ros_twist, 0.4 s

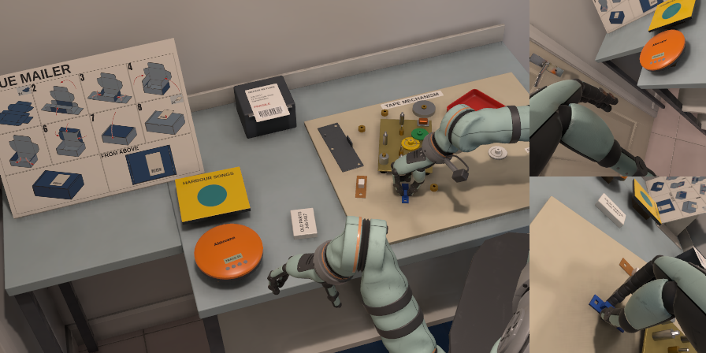R 344 -317 25, 3 0 -100, 97 23 3, 0, tips 13 31 104, 14 47 106, 5 37 53. L 391 102 193, 0 0 -100, -100 0 0, 81, tips 13 10 103, 18 -89 104, 3 -89 105. Base. Camera 83 775 1222, 33 -62 -71, -92 -39 -8

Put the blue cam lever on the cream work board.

right_twist: {linear: {x: 0.000, y: 0.000, z: 0.000}, angular: {x: 0.00, y: 0.00, z: 0.00}}
right_gripper: {position: 0.004}
right_thumb: {thumb_x: -0.001, thumb_y: -0.011, thumb_z: 0.001}
right_index: {index_x: -0.003, index_y: 0.013, index_z: 0.001}
right_middle: {middle_x: 0.000, middle_y: 0.000, middle_z: 0.000}
left_twist: {linear: {x: 0.000, y: 0.000, z: 0.000}, angular: {x: 0.00, y: 0.00, z: 0.00}}
left_gripper: {position: 0.081}
left_thumb: {thumb_x: 0.000, thumb_y: 0.000, thumb_z: 0.000}
left_index: {index_x: 0.000, index_y: 0.000, index_z: 0.000}
left_middle: {middle_x: 0.000, middle_y: 0.000, middle_z: 0.000}
cmd_vel: {linear: {x: 0.000, y: 0.000}, angular: {z: 0.000}}
